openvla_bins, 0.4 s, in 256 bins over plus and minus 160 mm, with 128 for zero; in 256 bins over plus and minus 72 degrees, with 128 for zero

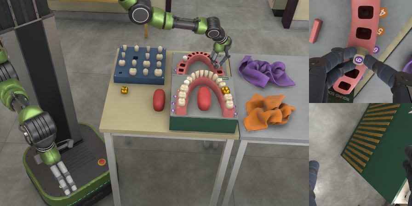R -299 263 1131, 32 89 31, 53 11 -84, 126, tips 0 -75 146, 12 74 147, -12 74 147. L 325 -199 1739, -2 72 70, 94 -23 27, 9, tips 0 12 145, 12 -14 146, -12 -14 146. Base. Camera 1153, 1 -70 -71

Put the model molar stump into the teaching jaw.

127 128 128 128 128 128 255 128 128 128 128 128 128 128 128 128 127 130 129 128 128 128 0 128 126 127 128 129 127 128 131 127 128 128 128
